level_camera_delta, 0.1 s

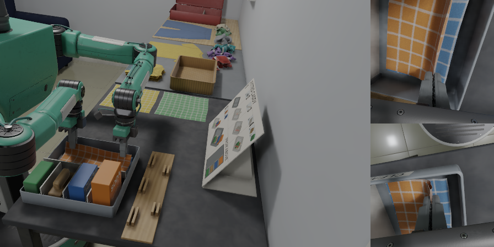R -344 676 854, -1 99 -15, 12 15 98, 2. L -154 674 826, -2 99 -14, 13 14 98, 2. Base. Camera 1523, 6 53 84, 99 -11 0

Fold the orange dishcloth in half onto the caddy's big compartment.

R502509510499500500498 L502509510499500500501 B500500500
